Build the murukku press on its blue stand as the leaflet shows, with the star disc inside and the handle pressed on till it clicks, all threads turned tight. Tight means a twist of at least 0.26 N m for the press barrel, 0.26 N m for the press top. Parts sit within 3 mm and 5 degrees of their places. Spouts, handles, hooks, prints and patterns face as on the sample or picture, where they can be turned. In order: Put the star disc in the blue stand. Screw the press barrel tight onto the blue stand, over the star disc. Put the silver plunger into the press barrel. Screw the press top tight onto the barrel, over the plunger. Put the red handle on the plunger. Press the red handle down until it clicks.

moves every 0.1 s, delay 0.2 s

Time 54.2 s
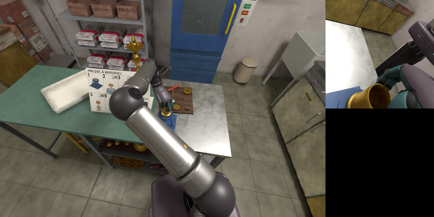C552 R505661377500600499559499419038t507520623i525575626m506571625r490543556l478542551e476582316 E494552

R505498502501507500500t519523495i496483496m500491497
R505498502501512500500t519523494
R505498502501512500500t520523494
hold
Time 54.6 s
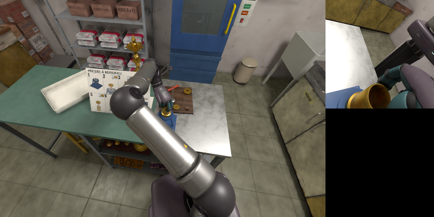C552 R505661378500600499556499417038t508520623i523575626m506571625r490543556l478542551e477582316 E494552

hold
hold
hold
R506498502501509500500
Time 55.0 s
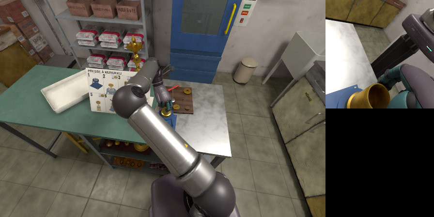C552 R505661378500600499549499413038t510520624i523575626m506571625r490543556l478542551e478582318 E494552

R506498502501516500500
R506498502501515500500
hold
hold
hold
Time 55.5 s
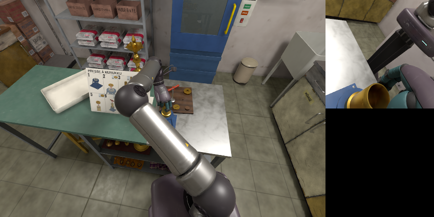C552 R505661378500600499539500408037t510520624i523575626m506570624r490543556l478542551e480583320 E494552

hold
Rt513518496i498486497m499495498
Rt505506499i499495499m500498499
Rt500499500i500501500m500501500
Rt502497500i500503500m501503500
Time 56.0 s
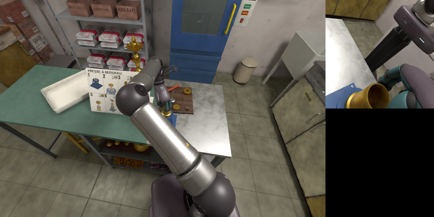C552 R505661378500600499537500407037t509520623i523575626m505570624r490543556l478542551e480583320 E494552

R506499500500500500500t502495500i500505500m501504500
Rt505492501i501508500m501509500r500498504l501498504
R502500499500499500500t507493501i501505500m501509500r500499504l500499503
Rt506496501i501501500m500508500r500498507l501498506
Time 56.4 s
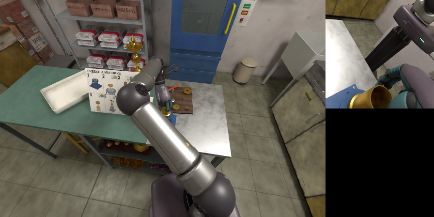C552 R506660378500600499536500407050t509514623i523581626m506577625r490543556l478541552e480583320 E494552

Rt503500500m500502500r500500504
Rr500500504l500500503
R501495498t500502500r500500502l500500502
R501487498m500499500r500500502l500500502
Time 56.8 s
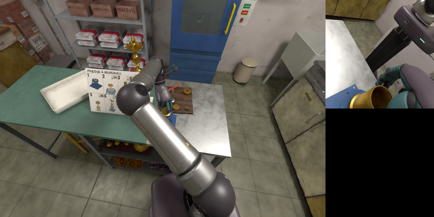C552 R506661378500600500537500407057t515511624i524582626m506583625r490541563l479539557e480583320 E494552

R502478500501497501500
R504471503502491501500r500499501
R508471511504481502500r500499501
R513478521508469503500
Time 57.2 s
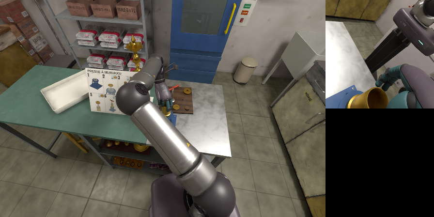C552 R506656378500600500538500408055t515512624i524582626m506582625r490541565l478539559e480581319 E494552

R517487530511459503500r500500501
R520495534513452502500e495486482
R520500535514449501500e493486479
R519504534515447499500e494484477
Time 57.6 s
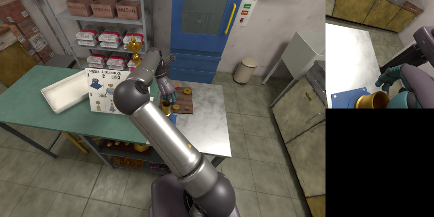C552 R510650385495600508567509426055t515512624i524582626m506582625r490540566l478539559e480575316 E494552

R518506533516447498500
R518508532516447497500
R517509533517447496500
R517511534517448495500
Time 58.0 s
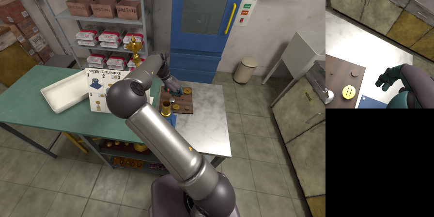C552 R515651397487597519596517477055t515512624i524582626m506582625r490540566l478539559e479570309 E494552

R516514534518450495500
R516517534517454494500
R513518531516461495500
R508518525513470495500
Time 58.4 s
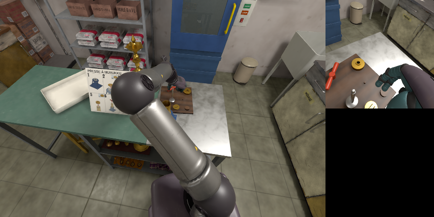C552 R520655409478594525593512536055t515512624i524582626m506582625r490540566l478539559e484563307 E494552

R504515516510480497500
R502509508
hold
hold
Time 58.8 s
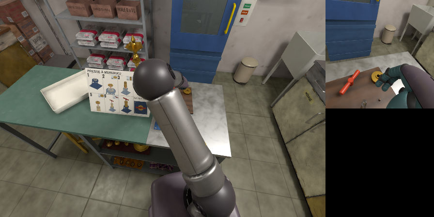C552 R522661417474592530576500565055t515512624i524582626m506582625r490540566l478539559e497559315 E494552

hold
R501500499
hold
hold
hold
R502500499
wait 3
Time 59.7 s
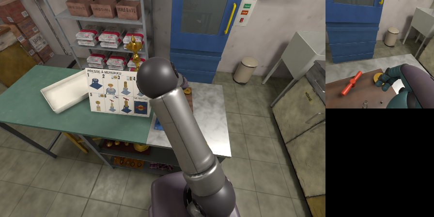C552 R522662417473591531575500566055t515512624i524582626m506582625r490540566l478539559e498559316 E494552

hold
Rt500497501i499503501m500495499
Rt500490501i497511501m499480490
Rt500482500i494519499m499466471
Rt500480498i494519497m500468455
Rt500485498i494513497m501481461
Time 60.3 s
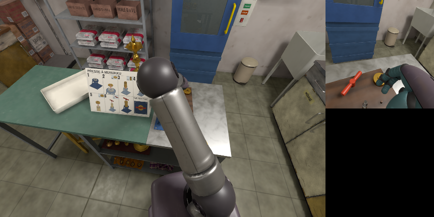C552 R522662417473591531575500566059t515506625i522589627m506570619r490540566l478539559e498559316 E494552

hold
Rm500499492
hold
Rt500510501i500494502
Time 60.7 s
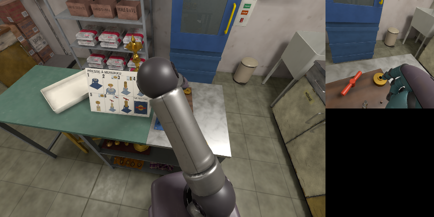C552 R522662417473591531575500566072t515488623i515606624m506543575r490540566l478539559e498559316 E494552

R500503500t500516502i500488502
R499507501t500515501
R498511503t500512500i500488500
R497513504500501500500t500511500i500490500
R497514504t500513500i500489500
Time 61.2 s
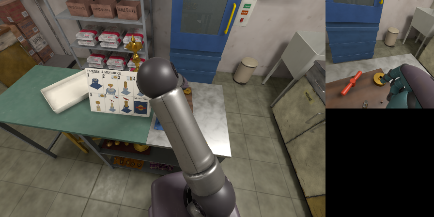C552 R522663418473591531575500566051t515503625i515594626m506543574r490540566l478539559e498560317 E494552

R497515504t500513500i500489500
R497514504t500510500i500489500
R497514504t500509500i500489500
R498511503t500508500i500488500
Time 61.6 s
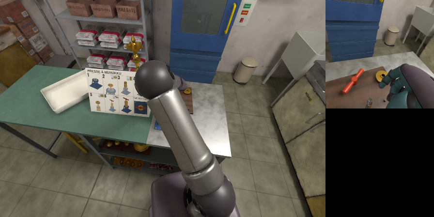C552 R520668419474591531576500565030t515517625i515581626m506543574r490540566l478539559e496564320 E494552

R498510502t500502499i500495499
R499507501t501511497i501487497m500500498r500500498l501500498
R499505501t500503499i500495499m500501500r500499500l501500500
Rt501511498i501488498m500500498r500500498l501500499
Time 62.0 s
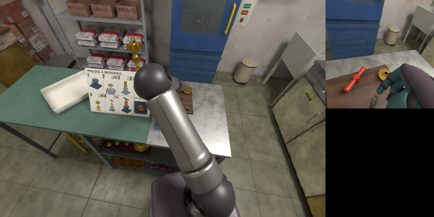C552 R519672420474591531576500565016t515525625i515570626m506543574r490540566l478539559e495567321 E494552

Rt500497502i499503502m500500502r500500501l500500501
Rt500505499i500496499m501500500r500500499
Rt499494501i499506501m500500502r500500501
hold
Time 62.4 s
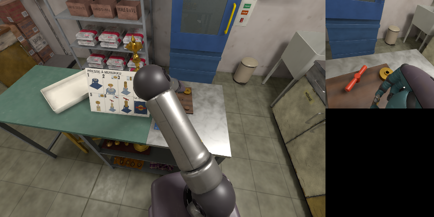C552 R519673421474591531576500565007t516531624i516562625m506543573r490540565l479539559e494568322 E494552

hold
Rt500503501i500498501
R501499499500499500500
Ri500496500
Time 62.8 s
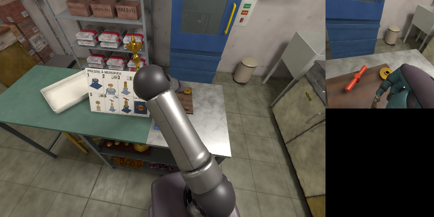C552 R519673421474591531576500565012t515528624i515566625m506543575r490540566l479539559e494568322 E494552

Rt500505500i500494500
Rt500505500i500494500
Rt500505500
Rt500501500i501494500
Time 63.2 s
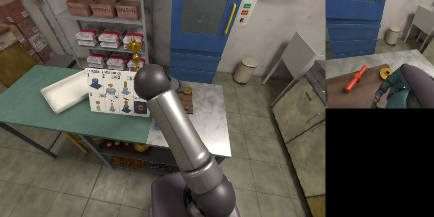C552 R519673421473591531575500566005t515532625i516562626m506543575r490540566l479539559e495568322 E494552

Rt500503499i501496499m500500499
Rt501508497i502492497m500500497r500500498l500500499
Rt501512496i502490496r500500497l501500497
Rm500500497
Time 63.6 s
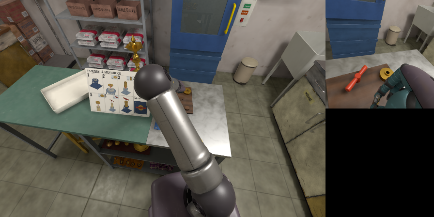C552 R519673421473591531575500566001t515534625i516557626m506543574r490540566l479539559e495568322 E494552

R501498499i501489497m500500497r500500497
R502491499i501489496m500500497r500500497l500500498
R502482499500499500500m500500497l500500498
R502469499500498500500m500500497r500500497l500500498
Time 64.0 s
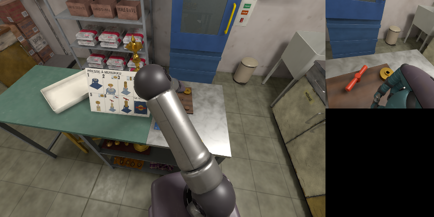C552 R519673421473591530575500566000t515536624i516557626m506544570r490540562l479539556e495567322 E494552

R501457498500496500500t503511497m500500497r500500497l500501498
R501444497500493500500
R501435494500491500500m500500497r500501498l500501498
R500430490500489500500
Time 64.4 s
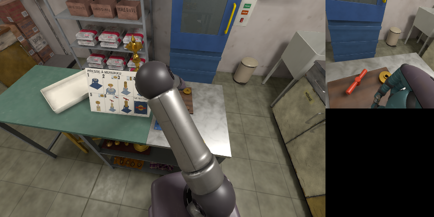C552 R519665421473592530574500568000t514535624i516557626m506544567r490540559l479540554e497563319 E494552

R498430485500487500500
R496433478500486500500m500501498r499501499l500501499
R493438471500486500500
R491446462500486500500
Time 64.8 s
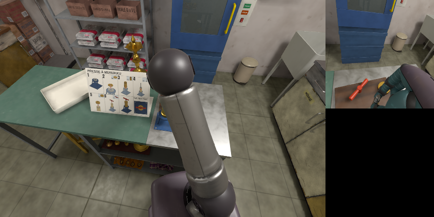C552 R518645418470592527566500575000t515535624i516557626m506544564r491541557l479541552e507549309 E494552

R489454455500486500500i502490497r500501499
R488466448500487501500
R486477443500489501500
R485492442500492501500
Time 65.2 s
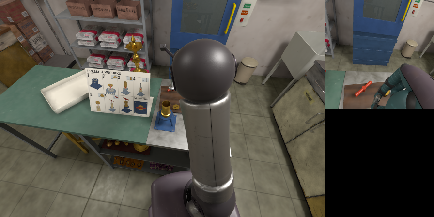C552 R515627408466592522553499585001t515535624i516557626m506545563r490542557l478542551e518538294 E494552

R485504443500494501500
R487508450
R490506460
R493502472
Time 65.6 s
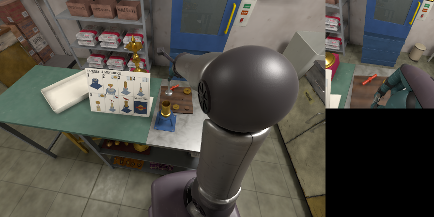C552 R510622390464591519544499590000t515536624i517557626m506545563r490542556l478542551e526532278 E494552

R496500482
R499499490
hold
hold
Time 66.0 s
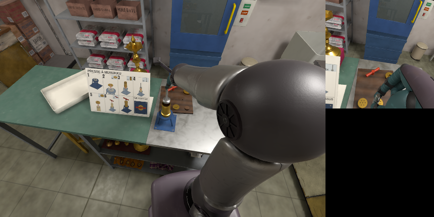C552 R507624380463591518543500590000t515536624i517557626m506545563r490542556l478542551e529531270 E494552

hold
hold
R500501499
R500503499
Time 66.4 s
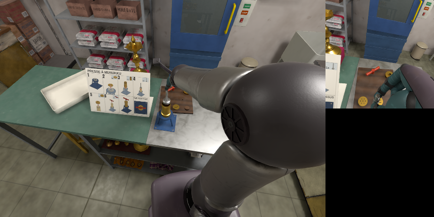C552 R507624378463591518543500590000t515536624i517557626m506545563r490542556l478542551e530531269 E494552

R501505499
R501506499
R501506499
R501506499
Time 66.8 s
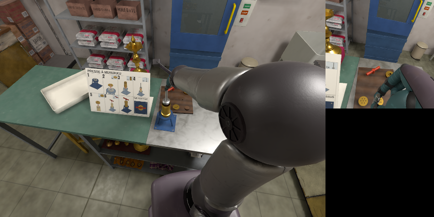C552 R507625378463591518543500590000t515536624i517557626m506545563r490542556l478542551e529531270 E494552

R501505499
R501505499t503510497i501489496r500501500
R501505499
R502504499
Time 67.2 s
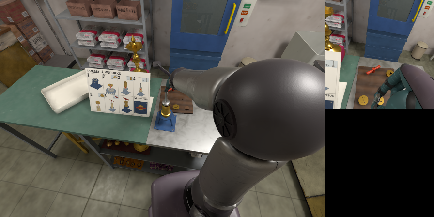C552 R507628378463591518543500590000t515536624i517557626m506545563r490542556l478542551e527531272 E494552

R502503499
hold
hold
hold
